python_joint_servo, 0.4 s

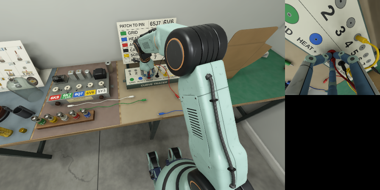R joints -11 34 79 -17 56 88, 572 60 69, 8 -19 -98, 37 -91 21, 6, tips 0 -10 145, 9 5 146, -10 6 146. Torso joints 205. Base. Head -10 56. Camera 46 198 621, 55 -10 -83, -17 -98 0
arm.servo_j([-0.190, 0.594, 1.374, -0.291, 0.970, 1.536])
arm.gripper.move(0.006)
arm.move_thumb(0.000, -0.010, 0.145)
arm.move_index(0.009, 0.005, 0.146)
arm.move_middle(-0.010, 0.006, 0.146)
torso.move(0.205)
base.move(0.000, 0.000, 0.000)
head.move(-0.174, 0.977)

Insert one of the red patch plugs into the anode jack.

arm.servo_j([-0.190, 0.593, 1.371, -0.289, 0.976, 1.533])
arm.gripper.move(0.011)
arm.move_thumb(0.000, -0.014, 0.145)
arm.move_index(0.012, 0.007, 0.147)
arm.move_middle(-0.013, 0.008, 0.146)
